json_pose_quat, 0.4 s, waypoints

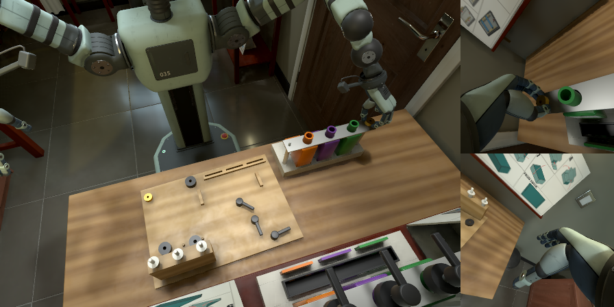R 473 -329 1139, 1 1 -100, 96 -29 1, 81, tips 13 -10 103, 18 89 104, 3 90 105, -11 90 102. L 492 505 933, -1 -1 -100, -85 -53 1, 18, tips 15 -24 104, 20 -55 105, 5 -56 105, -8 -34 55. Base. Camera 852 -3 1536, -52 12 -84, 28 96 -3
{"right": {"position": [0.473, -0.329, 1.139], "rotation": [0.000, 0.802, 0.597, 0.005], "gripper": 0.081, "thumb": [0.013, -0.010, 0.103], "index": [0.018, 0.089, 0.104], "middle": [0.003, 0.090, 0.105], "ring": [-0.011, 0.090, 0.102]}, "left": {"position": [0.492, 0.505, 0.933], "rotation": [0.006, 0.873, -0.487, -0.005], "gripper": 0.018, "thumb": [0.015, -0.024, 0.104], "index": [0.020, -0.055, 0.105], "middle": [0.005, -0.056, 0.105], "ring": [-0.008, -0.034, 0.055]}, "base": [0.000, 0.000, 0.000]}

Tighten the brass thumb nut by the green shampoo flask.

{"right": {"position": [0.475, -0.329, 1.138], "rotation": [0.000, 0.802, 0.598, 0.005]}, "left": {"position": [0.493, 0.506, 0.933], "rotation": [0.001, 0.569, -0.822, -0.005], "gripper": 0.003, "thumb": [0.012, -0.033, 0.102], "index": [0.019, -0.052, 0.104], "middle": [0.005, -0.052, 0.104], "ring": [-0.008, -0.034, 0.051]}}
